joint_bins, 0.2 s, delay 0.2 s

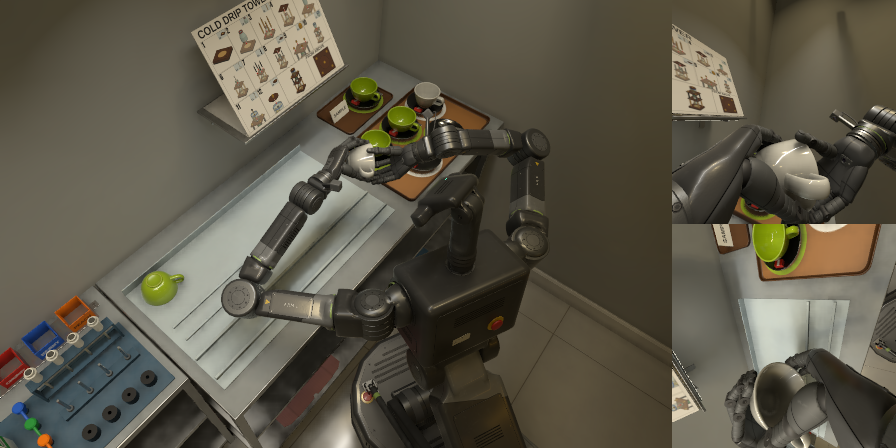R joints 110 39 -68 120 -94 59 9, 473 38 281, 31 95 2, 26 -6 -96, 96, tips 15 -13 123, 21 108 123, 4 107 125, -13 107 121, -28 104 102. L joints 87 57 -56 121 95 -24 45, 477 45 283, -1 -90 -45, -79 28 -55, 88, tips 15 8 124, 20 -96 126, 4 -92 125, -12 -90 122, -27 -91 109. Torso joints 154. Base. Camera -336 513 1284, 53 -24 -81, -42 -91 0

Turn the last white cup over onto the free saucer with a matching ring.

128 128 128 128 128 128 128 233 128 128 128 128 128 128 128 128 128 128 127 128 128 128 128 128 128 128 128 128 128 128 193 128 134 129 128 125 128 128 125 129 128 128 128 128 128 128 128 128 128 128
